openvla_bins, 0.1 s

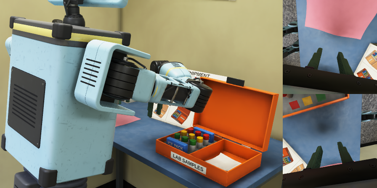R 58 84 1494, -11 92 38, -76 17 -63, 42. L -88 33 1653, 7 98 19, 75 -17 64, 42. Base. Camera 636, 2 -96 -28

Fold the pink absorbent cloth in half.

128 128 128 128 128 128 98 128 128 128 128 128 128 98 128 142 128
